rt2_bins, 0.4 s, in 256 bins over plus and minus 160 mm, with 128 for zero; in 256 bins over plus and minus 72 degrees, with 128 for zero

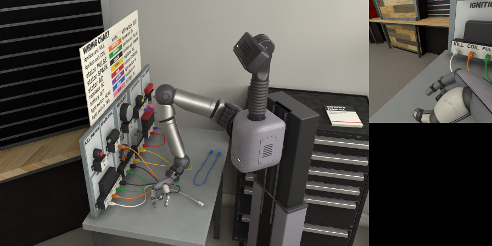R 418 -89 64, 26 73 -64, 91 -41 -10, 17, tips 13 19 104, 13 60 106, 6 37 62, -8 34 55. Base. Camera 809 1054 1122, -35 -80 -49, -91 40 -1

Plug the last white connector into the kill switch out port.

0 61 110 127 123 123 173 199 128 128 128 128 128 128 128 128 128 128 128 128 128 128 128
